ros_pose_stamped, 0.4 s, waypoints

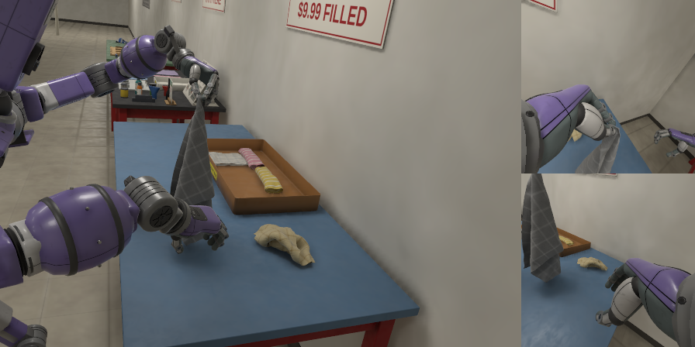R 491 -284 228, 4 40 -92, 95 28 17, 49, tips 15 16 124, 21 79 125, 4 81 125, -12 81 122. L 565 65 453, -17 -75 -64, -98 22 0, 0, tips 15 -38 125, 21 -49 125, 4 -49 126, -12 -47 122. Base. Camera 328 -1007 694, 34 86 -37, 94 -32 12
right_pose: {position: {x: 0.4906, y: -0.2841, z: 0.2280}, orientation: {x: -0.575, y: -0.793, z: -0.178, w: 0.101}}
right_gripper: {position: 0.0494}
right_thumb: {thumb_x: 0.0154, thumb_y: 0.0160, thumb_z: 0.1243}
right_index: {index_x: 0.0206, index_y: 0.0794, index_z: 0.1253}
right_middle: {middle_x: 0.0039, middle_y: 0.0813, middle_z: 0.1251}
right_ring: {ring_x: -0.0124, ring_y: 0.0814, ring_z: 0.1219}
left_pose: {position: {x: 0.5646, y: 0.0649, z: 0.4529}, orientation: {x: 0.568, y: -0.707, z: 0.263, w: 0.330}}
left_gripper: {position: 0.0000}
left_thumb: {thumb_x: 0.0150, thumb_y: -0.0380, thumb_z: 0.1248}
left_index: {index_x: 0.0208, index_y: -0.0493, index_z: 0.1252}
left_middle: {middle_x: 0.0044, middle_y: -0.0490, middle_z: 0.1255}
left_ring: {ring_x: -0.0123, ring_y: -0.0466, ring_z: 0.1218}
base: {forward: 0.0000, left: 0.0000, turn_left: 0.000}

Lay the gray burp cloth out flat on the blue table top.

right_pose: {position: {x: 0.4969, y: -0.2484, z: 0.2113}, orientation: {x: -0.603, y: -0.738, z: -0.237, w: 0.188}}
right_gripper: {position: 0.0460}
right_thumb: {thumb_x: 0.0154, thumb_y: 0.0165, thumb_z: 0.1243}
right_index: {index_x: 0.0206, index_y: 0.0771, index_z: 0.1253}
right_middle: {middle_x: 0.0039, middle_y: 0.0783, middle_z: 0.1251}
right_ring: {ring_x: -0.0124, ring_y: 0.0773, ring_z: 0.1220}
left_pose: {position: {x: 0.5710, y: 0.0554, z: 0.4558}, orientation: {x: 0.593, y: -0.686, z: 0.275, w: 0.320}}
left_thumb: {thumb_x: 0.0157, thumb_y: -0.0470, thumb_z: 0.1224}
left_index: {index_x: 0.0200, index_y: -0.0417, index_z: 0.1221}
left_middle: {middle_x: 0.0043, middle_y: -0.0461, middle_z: 0.1240}
base: {forward: 0.0000, left: 0.0001, turn_left: 0.000}
